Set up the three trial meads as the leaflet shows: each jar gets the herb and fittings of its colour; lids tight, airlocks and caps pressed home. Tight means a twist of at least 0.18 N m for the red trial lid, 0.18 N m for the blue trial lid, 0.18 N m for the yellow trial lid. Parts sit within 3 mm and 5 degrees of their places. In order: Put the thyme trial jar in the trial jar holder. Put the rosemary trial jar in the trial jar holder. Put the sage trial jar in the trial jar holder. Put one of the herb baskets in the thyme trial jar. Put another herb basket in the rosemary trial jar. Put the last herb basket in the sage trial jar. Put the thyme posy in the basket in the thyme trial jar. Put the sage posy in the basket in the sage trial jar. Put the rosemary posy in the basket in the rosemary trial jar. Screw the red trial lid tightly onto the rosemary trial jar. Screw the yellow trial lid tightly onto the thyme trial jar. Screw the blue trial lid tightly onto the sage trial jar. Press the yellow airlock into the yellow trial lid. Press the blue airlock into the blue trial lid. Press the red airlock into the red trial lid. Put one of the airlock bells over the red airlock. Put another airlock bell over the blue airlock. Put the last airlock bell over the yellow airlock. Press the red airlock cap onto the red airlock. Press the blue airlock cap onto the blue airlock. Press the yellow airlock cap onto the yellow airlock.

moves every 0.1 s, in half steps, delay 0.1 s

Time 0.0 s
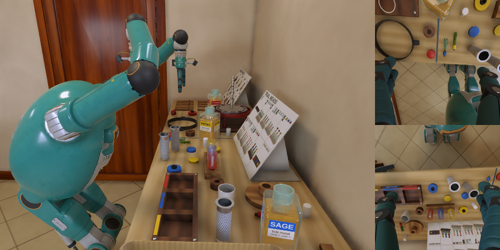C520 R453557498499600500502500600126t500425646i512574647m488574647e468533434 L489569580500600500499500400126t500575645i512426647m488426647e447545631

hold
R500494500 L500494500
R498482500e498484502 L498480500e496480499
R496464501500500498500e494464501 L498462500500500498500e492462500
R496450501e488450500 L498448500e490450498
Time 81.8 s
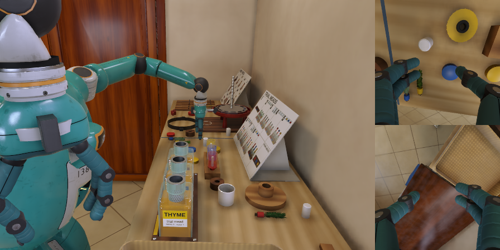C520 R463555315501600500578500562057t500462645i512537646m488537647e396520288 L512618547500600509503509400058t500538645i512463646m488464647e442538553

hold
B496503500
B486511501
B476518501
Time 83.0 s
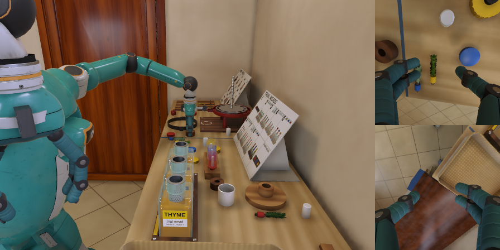C520 R452555324500600500578500562057t500462645i512537646m488537647e385520297 L500618557500600509503509400058t500538645i512463646m488464647e430538563

hold
hold
L490524510500504500500t500495500i500505500m500505500
L480546518500506502500t500488500i500512500m500512500
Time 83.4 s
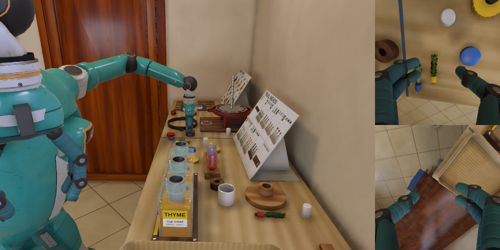C520 R452555324501600500578500562057t500462645i512537646m488537647e385520297 L500618557500600509503509400058t500538645i512463646m488464647e429538563

L483554515m500512500
L495552505i500507500m500507500
L500544500t500492499i500506499m500506499
L500530500t500498500i500502500m500503500
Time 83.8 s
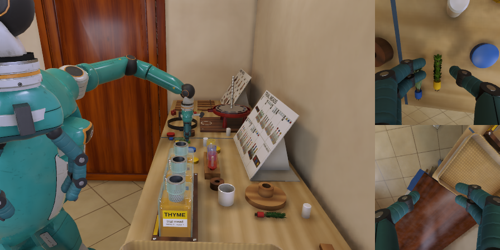C520 R451555324501600500578500562057t500462645i512537646m488537647e385520297 L497630560499600509500509400036t500527645i512474646m488475647e430543563

L500520500t500493499i500506499m500507499
L500512500t500483494i500514496m500515496
Lt500498500i500502500m500502500
L500502500t500505502i500497501m500496501
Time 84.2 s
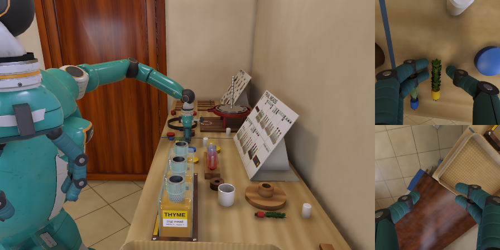C520 R451555324501600500578500562057t500462645i512537646m488537647e385520297 L497634560500600509500509400018t500517643i512482645m488482645e430544563

Lt500508503i500494502m500494501
Lt500507503
Lt500501502i500503501m500504501
Lt500492501i500511500m500511500
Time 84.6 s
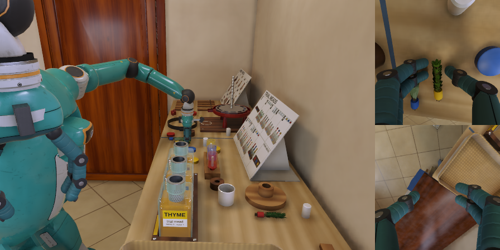C520 R451555324501600500578500562057t500462645i512537646m488537647e385520297 L497634560500600509500509400026t500520644i512477646m488477646e430544563

Lt500491501i500512500m500512500
Lt500496499i500503499m500503499
Lt500485493i500510495m500510495
Lt500474485i500518490m500519490
